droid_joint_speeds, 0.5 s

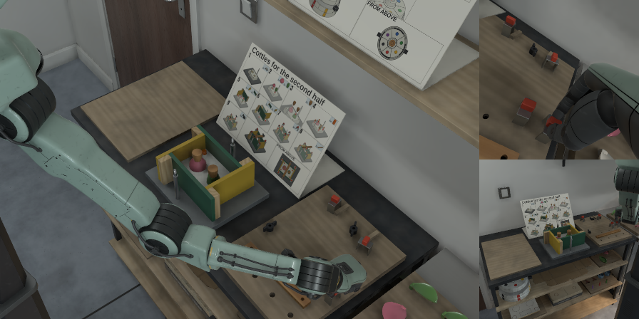R joints 66 40 54 35 -75 -57, 467 -566 80, 4 8 -100, 98 -20 3, 0, tips 19 41 148, 21 69 150, 8 52 79, -13 49 71. Torso joints 764. Camera -315 -942 1434, 51 46 -73, 67 -75 0

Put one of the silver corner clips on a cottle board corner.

[-0.02, -0.04, 0.46, -0.05, -0.34, 0.25, 1.00, 0.000, 0.000, 0.000, 0.000, 0.000, 0.000, 0.000, 0.005, -0.005, 0.000, 0.002, -0.007, 0.000]
